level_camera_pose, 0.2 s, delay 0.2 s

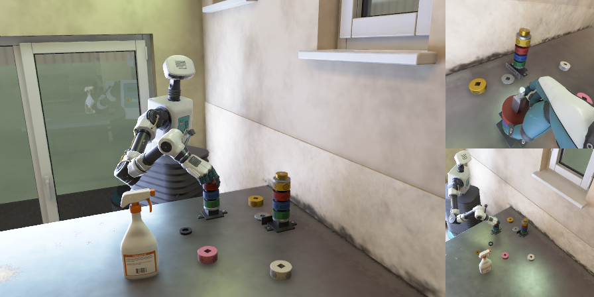R -63 524 1380, 29 89 37, 79 0 -61, 38, tips 15 11 124, 15 83 125, 7 45 63, -10 42 56, -22 42 51. Base. Camera 665, -1 27 96, 100 3 0
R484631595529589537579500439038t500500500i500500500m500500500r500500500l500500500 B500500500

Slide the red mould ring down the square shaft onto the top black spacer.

R484631595528589537579500439053t500489500i500510500m500499506r500499504l500498504
